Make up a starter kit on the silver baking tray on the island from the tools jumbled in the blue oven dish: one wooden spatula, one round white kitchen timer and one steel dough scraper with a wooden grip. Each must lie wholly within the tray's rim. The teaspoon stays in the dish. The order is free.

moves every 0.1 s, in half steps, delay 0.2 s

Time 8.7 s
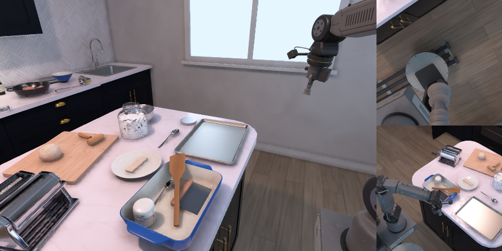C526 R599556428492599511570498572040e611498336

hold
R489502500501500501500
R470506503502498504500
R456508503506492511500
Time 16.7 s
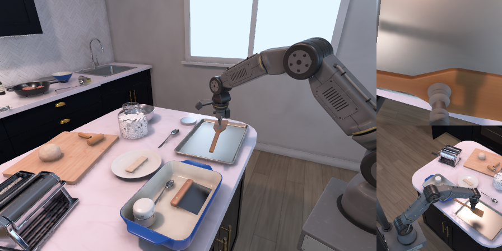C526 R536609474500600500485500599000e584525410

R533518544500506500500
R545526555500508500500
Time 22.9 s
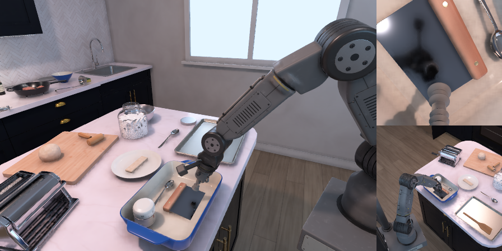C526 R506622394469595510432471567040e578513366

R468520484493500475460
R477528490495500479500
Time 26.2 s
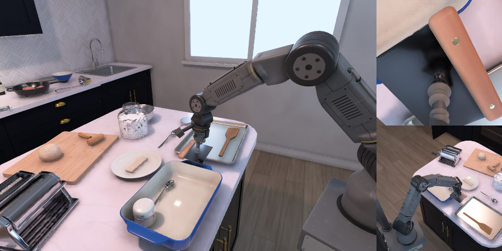C526 R511613438490599504427490567000e572521384

R528514602
R528514602
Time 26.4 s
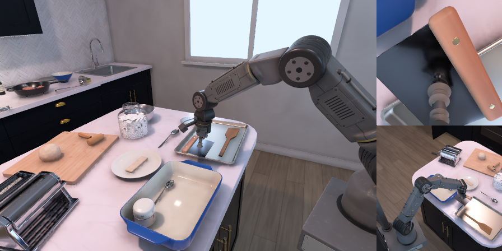C526 R514614449490599504426490567000e572524391

R527514601501498501500
R527518601
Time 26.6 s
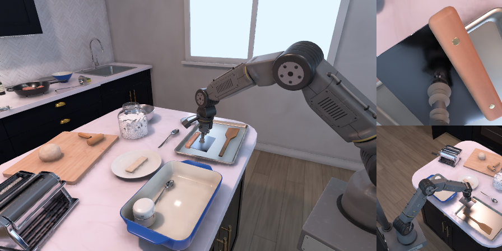C526 R517616460490599504426490567000e571528398

R527522601
R527526598
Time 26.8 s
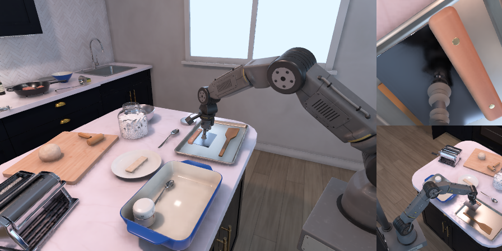C526 R520617472490599504426490566000e571533405

R525532588
R517540564
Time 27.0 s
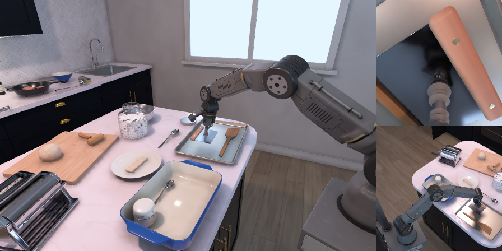C526 R523620486490599504425490566000e573543416

R510544536
R505536515
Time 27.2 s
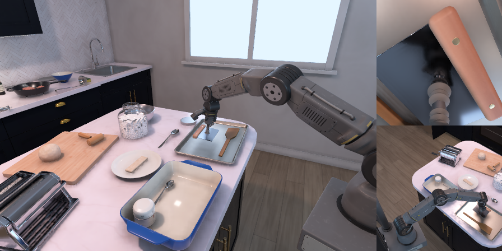C526 R525623493490599504425490566000e573547420

R502524504
R499510501
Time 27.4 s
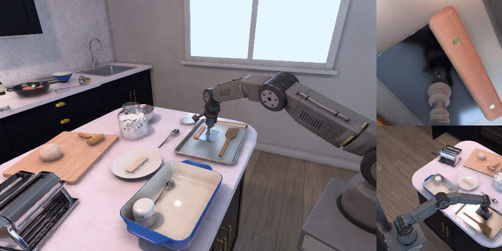C526 R527628497490599504425490566000e574553423

R500504500
hold
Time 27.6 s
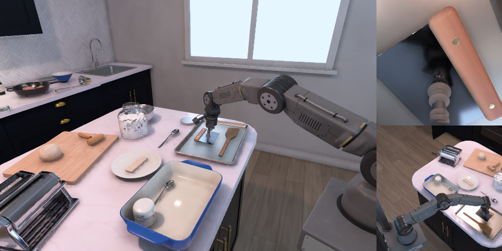C526 R527631498490599504426489566000e574554424

hold
R500504500499500499530
hold
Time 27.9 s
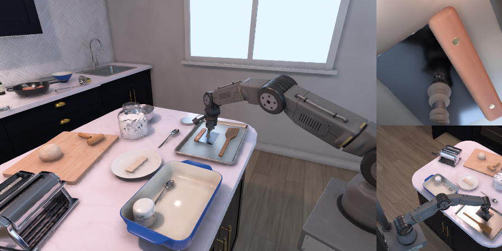C526 R527631498490599504426489566000e574555424

hold
hold
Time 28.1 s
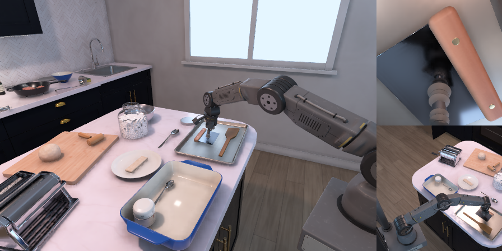C526 R527631498490599504425490566000e574555424

hold
hold
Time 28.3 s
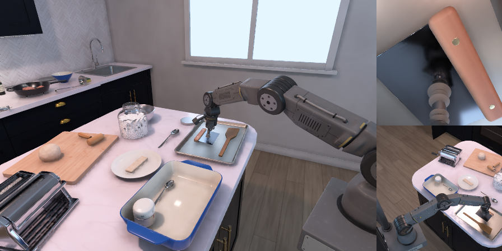C526 R527631498490599504425490566000e574555424

hold
hold
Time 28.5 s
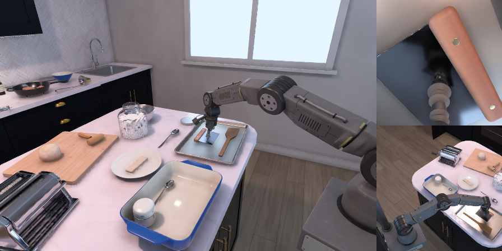C526 R527631498490599504425490566040e574555424

R500492500
R500476500
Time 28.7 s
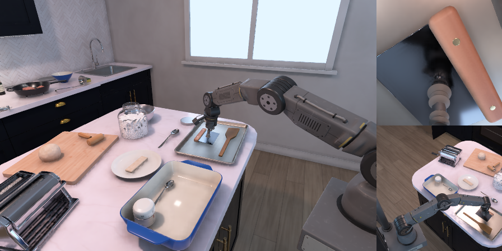C526 R527631498490599504425490566040e574555424

R500452497506498503500
R497428494516498506500
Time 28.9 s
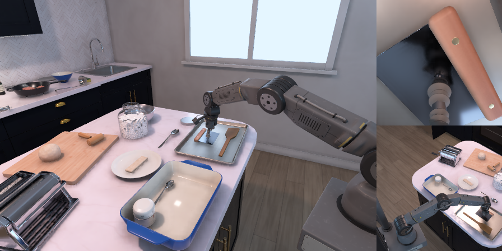C526 R527630498490599504425490566040e574555424

R495420493524496509500
R494426492530496511500
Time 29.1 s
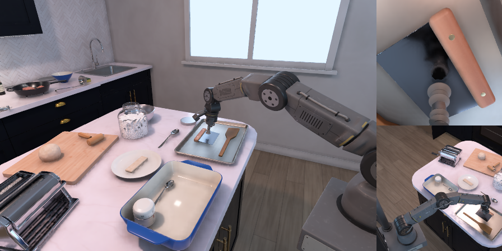C526 R527624498489599507425487565040e574551423

R490436488535496513500
R488440484535496513500
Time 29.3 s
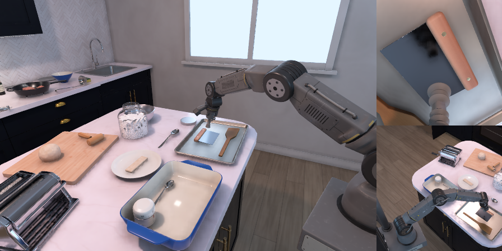C526 R526613497483596520425474561040e575538415

R485444478535496513500
R482448472536496511500
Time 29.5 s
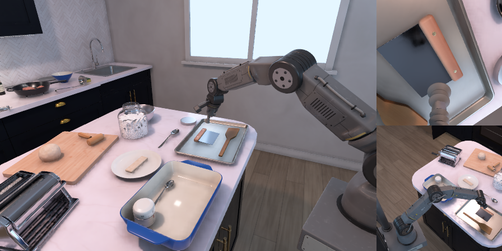C526 R525608495479593529425465557040e576534412

R477454468536496511500
R473458464536496511500
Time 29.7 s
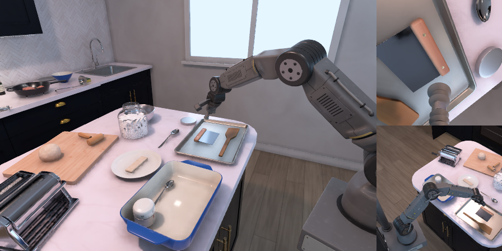C526 R523601492473586544427452549040e578524402

R470466459536496511500
R465472452537498510500
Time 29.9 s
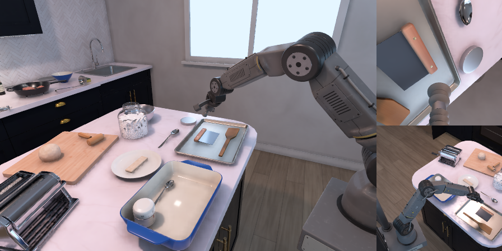C526 R521597489469580552428445542040e578522398

R458480442533498509500
R447488427526498507500
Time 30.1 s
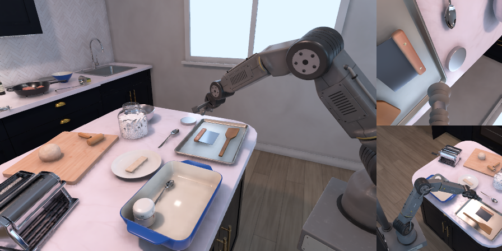C526 R516593483465568564431435531040e576518387

R440492418516498504500
R437496412503498500500
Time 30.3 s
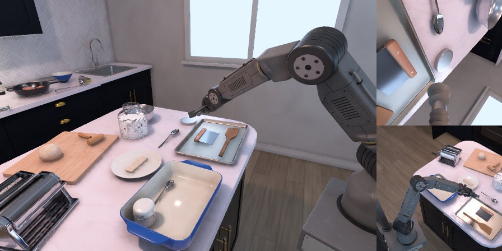C526 R512592477463562569432431525040e574519381

R437500409493498496500
R440500409486496492500
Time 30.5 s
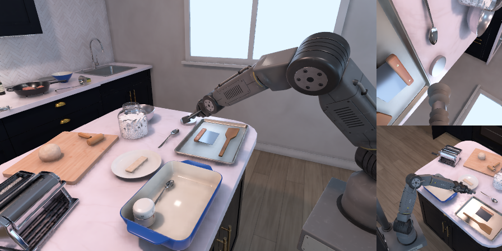C526 R505591468461559571433429521040e569521371

R444500405481492488500
R448500403477490487500
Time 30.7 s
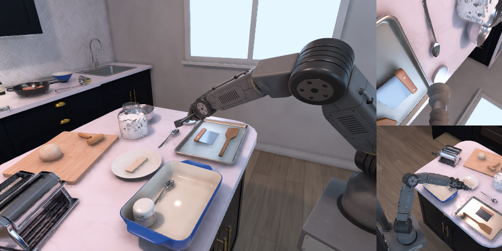C526 R499591458462562568431432523040e567524362

R451500403475490485500
R453502400472488486500
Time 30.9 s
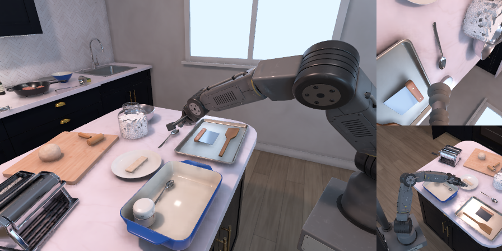C526 R493591447463569562427437526040e566524358

R457500398472488486500
R463500398472488486500
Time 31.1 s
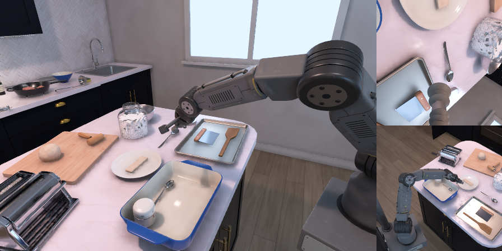C526 R488591436464576554423444529040e567524356

R466502395471486487500
R470500394471486490500
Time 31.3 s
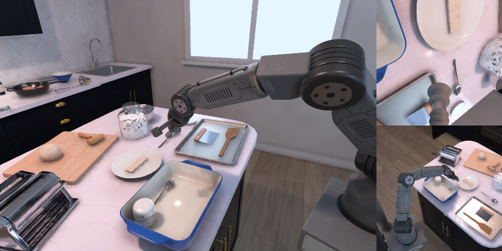C526 R483591425467583544418451531040e568523355

R471500395471488490500
R471506395471486490500
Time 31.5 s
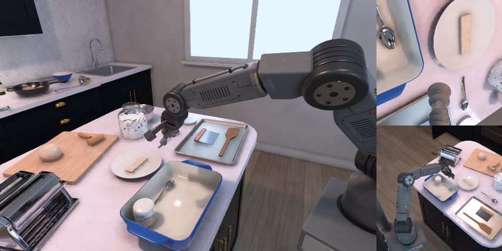C526 R480591413469589533415458531040e568523354

R473516396474486490500
R473524399477488492500
